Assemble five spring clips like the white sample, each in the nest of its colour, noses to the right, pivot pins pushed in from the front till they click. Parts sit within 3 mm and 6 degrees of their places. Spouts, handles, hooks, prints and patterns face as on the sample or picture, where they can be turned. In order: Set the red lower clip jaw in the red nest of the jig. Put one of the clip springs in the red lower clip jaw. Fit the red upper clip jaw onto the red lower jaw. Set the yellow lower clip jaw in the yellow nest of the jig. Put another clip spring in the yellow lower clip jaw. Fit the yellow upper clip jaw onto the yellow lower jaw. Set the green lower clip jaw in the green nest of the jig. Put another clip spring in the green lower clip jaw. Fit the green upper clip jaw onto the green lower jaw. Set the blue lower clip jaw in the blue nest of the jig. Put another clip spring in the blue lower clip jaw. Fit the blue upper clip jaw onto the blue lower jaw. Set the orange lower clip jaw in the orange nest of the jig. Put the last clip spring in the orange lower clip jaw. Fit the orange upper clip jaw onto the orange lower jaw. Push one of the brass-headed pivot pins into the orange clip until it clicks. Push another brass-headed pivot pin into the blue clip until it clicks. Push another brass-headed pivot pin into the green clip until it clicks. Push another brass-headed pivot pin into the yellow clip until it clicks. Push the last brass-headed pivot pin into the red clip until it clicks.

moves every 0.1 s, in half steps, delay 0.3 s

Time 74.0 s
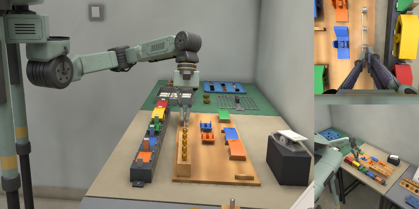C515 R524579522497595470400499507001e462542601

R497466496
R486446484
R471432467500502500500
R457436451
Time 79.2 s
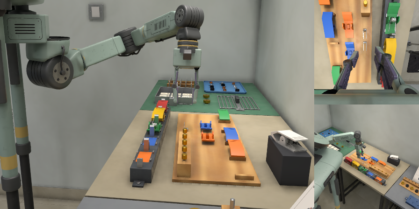C515 R527561515497599484400499508044e473523590

R581520560512500496500
R576528556512500496500
R569534551512498496500
R547532534
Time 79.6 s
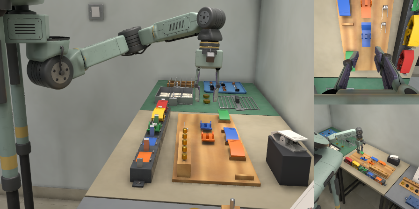C515 R543563527498600492400498507044e476523587

R524528517504500497500
R511518507
hold
hold
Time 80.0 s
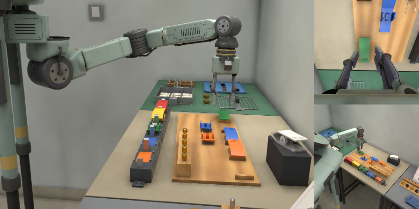C515 R557569537499600498400499506044e481524583

hold
hold
hold
hold
R498510500
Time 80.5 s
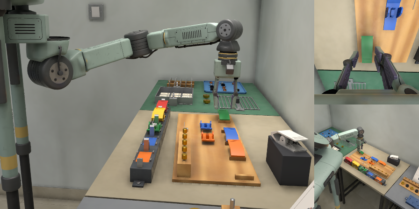C515 R559571538500600499400500507044e481525582

R498522500
R498526500
R498524500
R500514500
hold
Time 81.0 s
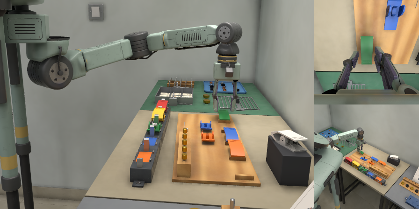C515 R558575538500600499400500507044e481527583

hold
R500500500500500500460
R500500500500500500460
R500500500500500500460
R500500500500500500460
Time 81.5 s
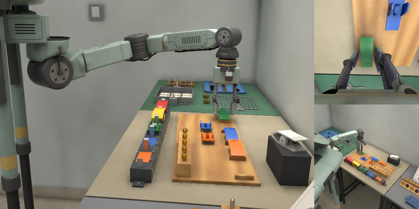C515 R558577538500600499400500507044e481528583

hold
hold
hold
hold
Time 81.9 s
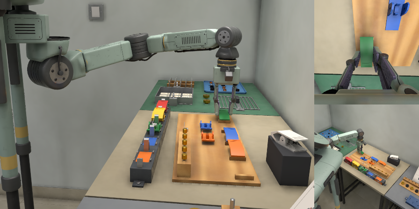C515 R558577538500600499400500507034e481528583

R498484498
R493470493
R473460475
R450456456
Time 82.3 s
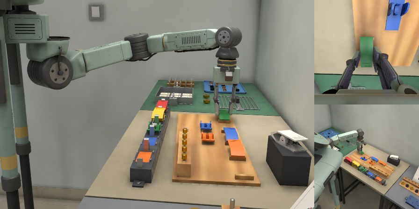C515 R558576538500600499400500507034e481527583

R436460444500502502500
R429468439
R427474435e492488503
R425478433
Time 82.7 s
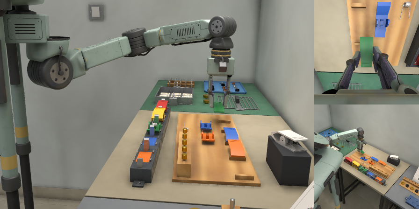C515 R548567529500600500400500507034e479522584

R424482431498502502500
R425484433
R424486431500502500500
R422490432500502500500
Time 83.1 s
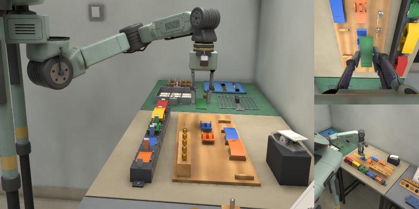C515 R534562517500600500400500508034e477520585

R422494430
R424498431498502502500
R425506433
R432514441
